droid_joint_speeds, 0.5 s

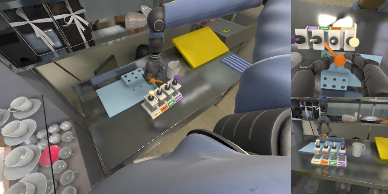R joints 114 53 -119 126 -74 5 58, 608 -303 263, 1 0 -100, -22 98 0, 27, tips 0 -26 176, 15 23 178, -15 24 178. Torso joints 850. Head -24 53. Camera 124 -38 806, 55 -24 -80, -40 -92 0

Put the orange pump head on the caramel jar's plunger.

[0.10, 0.09, -0.07, 0.08, 0.00, 0.02, 0.70, 0.92, 0.000, 0.000, 0.000, 0.000, 0.000, 0.000, 0.000, 0.000, 0.000, 0.000, 0.00, 0.00]
